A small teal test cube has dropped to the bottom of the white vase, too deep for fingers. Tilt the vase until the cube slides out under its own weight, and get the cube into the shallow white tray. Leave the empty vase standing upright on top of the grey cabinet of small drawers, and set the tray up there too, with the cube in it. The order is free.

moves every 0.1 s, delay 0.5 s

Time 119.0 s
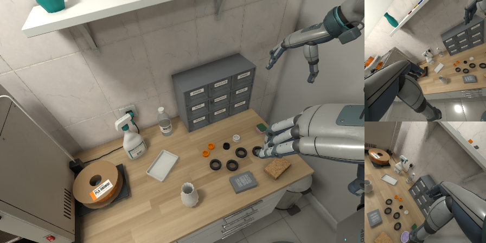C547 R564584367499600500426500567093t515490622i521603619m504605623r487605619l472601598e636605358 L540567288500600501574501432093t515510622i521397619m504395623r487394619l472398598e564593226

hold
R495506500497503502500
R488516499491508505500
R483524500488511508500
R480527500488511510500
R480527499489511511500
R479528497490511512500e506520519
R478529497491511513500e506523520
R477532497492510515500e508524519
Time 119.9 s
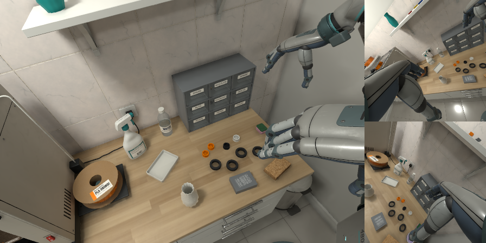C547 R562587367495600494430501571093t515490622i521603619m504605623r487605619l472601598e636606360 L540567288499600501574501432093t515510622i521397619m504395623r487394619l472398598e564593226

R476533497493509516500e510526518
R476534497495507517500
R474536497496505517500
R472539496496503518500
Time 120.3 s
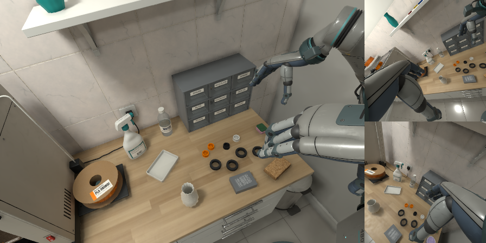C547 R551600365475594479444503583093t515490622i521603619m504605623r487605619l472601598e639613367 L540567288499600501574501432093t515510622i521397619m504395623r487394619l472398598e564593226

R471541496497500519500
R470541496498496519500
R470540496498493518500
R471540497497490517500
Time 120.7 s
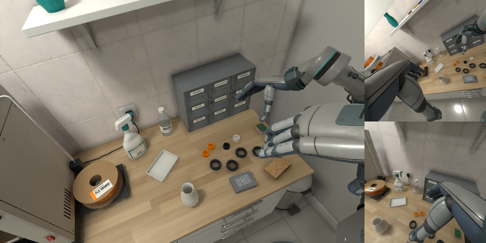C547 R541612365453585476453500588093t515490622i521603619m504605623r487605619l472601598e643624375 L540567288500600501574501432093t515510622i521397619m504395623r487394619l472398598e564593226

R472539497496488515500
R473537498495486512500
R474536498494485510500
R475534499493485509500e488514504
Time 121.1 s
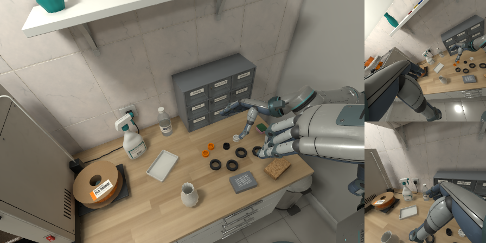C547 R526631363430566471454489588093t515490622i521603619m504605623r487605619l472602598e647636381 L540567288499600501574501432093t515510622i521397619m504395623r487394619l472398598e564593226

R478530499493486506500e485510503
R482524499493488504500
R486519499494489503500
R487518499494490502500e485508502
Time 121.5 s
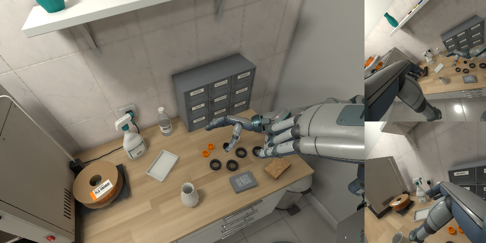C547 R514647360426549454440484579093t515490622i521603619m504605623r487605619l472602598e647646383 L540567288499600501574501432093t515510622i521397619m504395623r487394619l472398598e564593226

R488516500494492502500
R489516499494492501500
R490515498495492501500
R489519496493490501500
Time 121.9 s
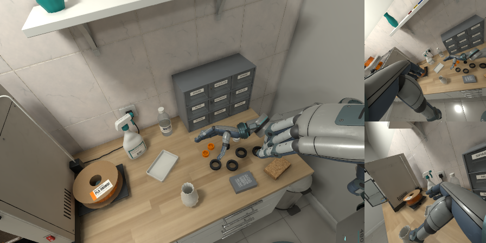C547 R506657359432538437428485568093t515490622i521603619m504605623r487605619l472602598e642650385 L540567288500600501574501432093t515510622i521397619m504395623r487394619l472398598e564593227

R488524494489487500500
R488527491487487500500
R489528490488489499500
R492526488492492499500
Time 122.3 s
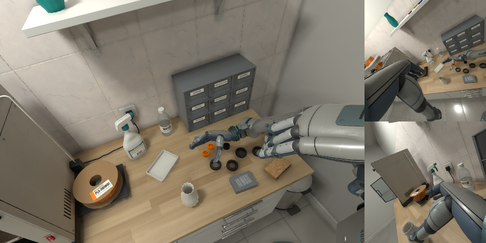C547 R501664358441530425420489559093t515490622i521603619m504605623r487605619l472602598e635657386 L540567288499600501574501432093t515510622i521397619m504395623r487394619l472398598e564593226

R495524487
R497515491
R499507496
R500501500
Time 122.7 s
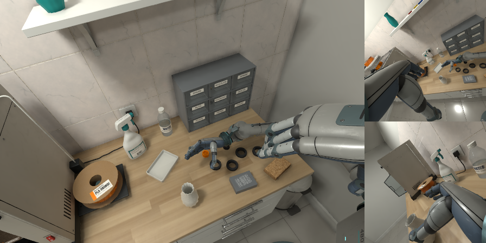C547 R497673355455518413411496545093t515490622i521603619m504605623r487605619l472602598e626673385 L540567288499600501574501432093t515510622i521397619m504395623r487394619l472398598e564593226

hold
hold
hold
R496508492t500505500i500496501m500495500r500495500l500497502
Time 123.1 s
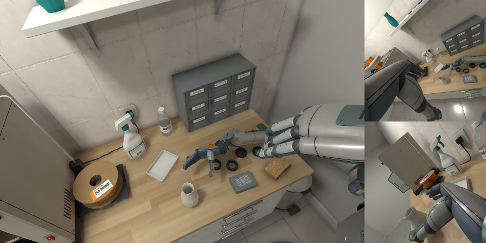C547 R494683350461512409408500539093t515490622i521603619m504605623r487605619l472602598e622680382 L540567288499600501574501432093t515510622i521397619m504395623r487394619l472398598e564593226

R491516483
R487522476m500495500l500497502
R485522472t500502500r500498500
R486519470
R488514472i500499501
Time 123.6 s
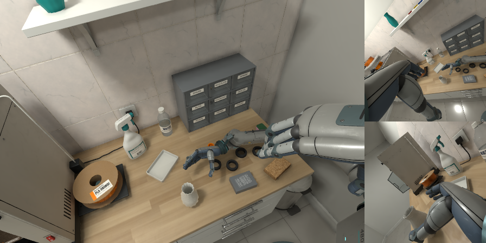C547 R494683350461512409408500539093t515490622i521603619m504605623r487605619l472601598e622680382 L540567288499600501574501432093t515510622i521397619m504395623r487394619l472398598e564593226

R491508477
R493505482
R496502490
hold
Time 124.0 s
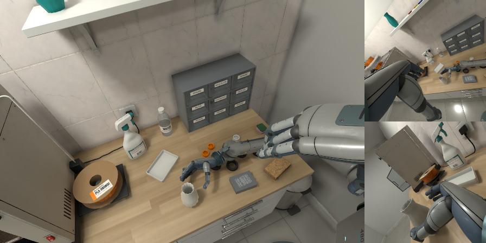C547 R489691341461512409408500539089t515495622i521599620m504600623r488600620l472598600e616684380 L540567288499600501574501432093t515510622i521397619m504395623r487394619l472398598e564593226

hold
Rt500505500i500495501m500495500r500496500l500496502
hold
Rm500495500r500496500
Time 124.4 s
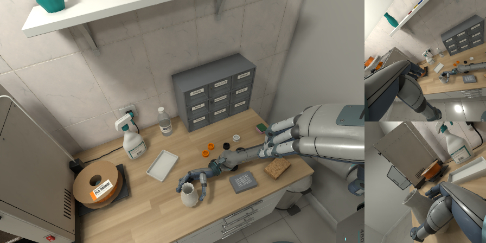C547 R484696330461512409408500539088t515496622i521598621m504600623r488600620l472598600e611686377 L540567288499600501574501432093t515510622i521397619m504395623r487394619l472398598e564593226

Rt500504500i500496501m500495500r500496500l501496502
Rt500504500i500487501m500495500r500496500l501496502
Rt500504500i500488501m500495500r500496500
Rt500504500i500492501m500495500r500496500l500496502
Rt500504500i500494500m500495500r500496500l500496501
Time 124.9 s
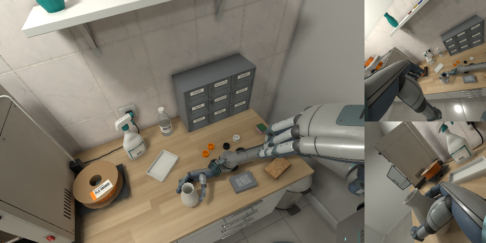C547 R484696330461512409408500539081t515499622i521595622m504596623r488597620l472595602e610686377 L540567288499600501574501432093t515510622i521397619m504395623r487394619l472398598e564593226

Ri500495500m500495500r500496500l500496501
Rt500503500i500499500m500495500r500496500l500497501
Rt500504500i500501500m500495500r500496500l500501500
Rt500499500m500495500r500496500l500501500
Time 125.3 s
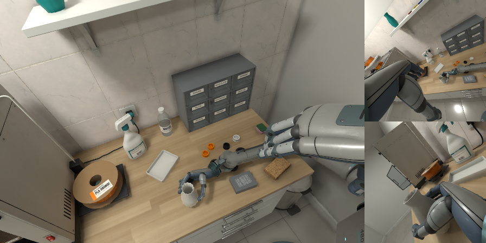C547 R484696330461512409408500539069t515503622i521584623m504591623r488592620l472591604e610686377 L540567288499600501574501432093t515510622i521397619m504395623r487394619l472398598e564593226

Rt500503500m500499500r500491500l500493502
Rt500509500i500497500m500498500
Rt500516499i500494500m500498500r500496500
R500501500t500517498i500493500m500496499r500499500
